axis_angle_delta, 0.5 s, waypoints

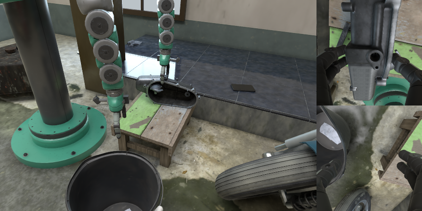R 513 -215 374, 3 6 -100, -32 95 4, 100, tips 0 -59 146, 12 58 147, -12 58 147. L 565 270 360, 0 0 -100, 7 -100 0, 72, tips 0 45 146, 12 -44 147, -12 -44 147. Camera 826 -808 903, -22 80 -55, 96 28 3

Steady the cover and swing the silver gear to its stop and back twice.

right position: 0.0 0.0 0.0; gripper: 10.0; thumb: 0.0 -0.1 0.0; index: 0.0 0.0 0.0; middle: 0.0 0.0 0.0
left position: 0.0 0.0 1.0; rotation: 0.04 -0.02 1.00 0.5; gripper: 5.6; thumb: 0.0 -2.9 -0.6; index: 0.0 2.6 -0.4; middle: 0.0 2.4 -0.4
